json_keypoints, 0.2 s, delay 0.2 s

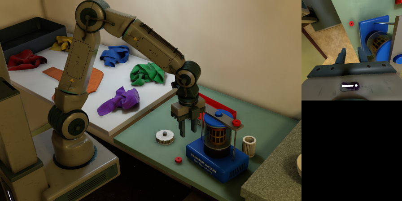R 350 -313 978, 0 0 -100, 98 -19 0, 37. Base. Camera -426 -1059 1792, 54 65 -54, 75 -66 -5
{"arm": {"points": [349.6, -312.9, 1097.9, 321.5, -308.2, 977.9, 377.6, -318.7, 977.9]}, "base": [0.0, 0.0, 0.000]}

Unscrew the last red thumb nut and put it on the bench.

{"arm": {"points": [375.6, -357.3, 1141.0, 357.9, -334.3, 1021.1, 392.3, -379.9, 1020.9]}, "base": [-0.1, 0.0, 0.000]}
